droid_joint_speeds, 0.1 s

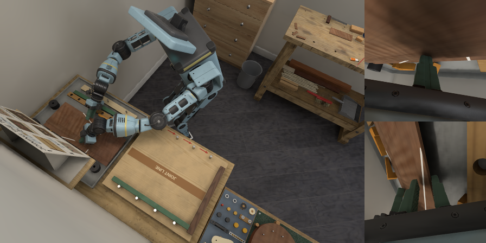R joints 97 6 -77 61 48 -46 -61, 717 54 44, 63 40 -67, -56 -36 -75, 23. L joints 95 15 -55 45 -131 54 13, 799 188 46, 64 -17 -75, 20 98 -5, 0. Torso joints 419. Base. Camera 591 850 1267, -28 -39 -88, -89 44 9

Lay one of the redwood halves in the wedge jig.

[-0.09, 0.08, 0.05, 0.23, -0.52, 0.27, 0.35, 0.79, -0.04, 0.06, 0.14, 0.01, 0.23, -0.01, -0.08, 1.00, 0.000, 0.000, 0.000, 0.00]
